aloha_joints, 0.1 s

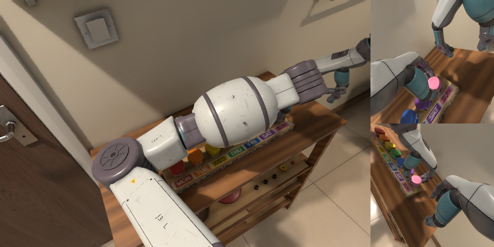R joints 146 87 -104 134 -98 58 -160, 573 -314 104, 0 0 -100, 86 51 0, 62, tips 21 16 153, 30 99 155, 5 99 154. L joints 114 18 -79 122 44 -91 72, 610 -178 74, 7 -3 -100, -90 42 -7, 41, tips 23 -26 153, 30 -88 155, 6 -86 154. Torso joints 281. Camera 245 283 609, 65 -23 -73, -45 -89 -11
[1.990, 0.316, -1.378, 2.130, 0.767, -1.587, 1.258, 0.34, 0.023, -0.026, 0.153, 0.030, -0.088, 0.155, 0.006, -0.086, 0.154, 2.541, 1.522, -1.818, 2.341, -1.702, 1.011, -2.799, 0.52, 0.021, 0.016, 0.153, 0.030, 0.099, 0.155, 0.005, 0.099, 0.154, 0.281]

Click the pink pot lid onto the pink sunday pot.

[1.990, 0.303, -1.366, 2.091, 0.839, -1.601, 1.232, 0.22, 0.024, -0.046, 0.149, 0.030, -0.075, 0.152, 0.006, -0.081, 0.153, 2.541, 1.522, -1.818, 2.341, -1.702, 1.011, -2.799, 0.53, 0.021, 0.016, 0.153, 0.030, 0.099, 0.155, 0.005, 0.099, 0.154, 0.281]
